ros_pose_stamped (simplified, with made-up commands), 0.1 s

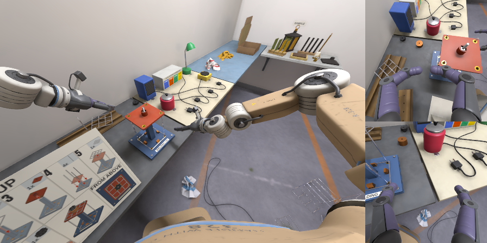R 529 -145 81, 73 29 -61, 37 -93 0, 126, tips 0 -72 146, 0 71 147. L 543 185 248, 56 -42 -71, -60 -80 -1, 14, tips 0 16 130, 0 -15 130. Base. Camera 102 -18 557, 68 -16 -72, -23 -97 0
right_pose: {position: {x: 0.5293, y: -0.1454, z: 0.0807}, orientation: {x: -0.882, y: -0.169, z: -0.432, w: 0.084}}
right_gripper: {position: 0.1259}
right_thumb: {thumb_x: 0.0000, thumb_y: -0.0716, thumb_z: 0.1463}
right_index: {index_x: 0.0000, index_y: 0.0709, index_z: 0.1470}
left_pose: {position: {x: 0.5433, y: 0.1848, z: 0.2477}, orientation: {x: 0.877, y: -0.296, z: 0.360, w: 0.117}}
left_gripper: {position: 0.0143}
left_thumb: {thumb_x: 0.0000, thumb_y: 0.0156, thumb_z: 0.1299}
left_index: {index_x: 0.0000, index_y: -0.0153, index_z: 0.1303}
base: {forward: 0.0000, left: 0.0000, turn_left: 0.000}

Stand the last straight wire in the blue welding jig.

right_pose: {position: {x: 0.5293, y: -0.1457, z: 0.0807}, orientation: {x: -0.882, y: -0.169, z: -0.432, w: 0.084}}
right_gripper: {position: 0.1261}
right_thumb: {thumb_x: 0.0000, thumb_y: -0.0725, thumb_z: 0.1463}
right_index: {index_x: 0.0000, index_y: 0.0706, index_z: 0.1471}
left_pose: {position: {x: 0.5494, y: 0.2400, z: 0.2468}, orientation: {x: 0.895, y: -0.242, z: 0.363, w: 0.096}}
left_gripper: {position: 0.0148}
left_thumb: {thumb_x: 0.0000, thumb_y: 0.0155, thumb_z: 0.1299}
left_index: {index_x: 0.0000, index_y: -0.0157, index_z: 0.1305}
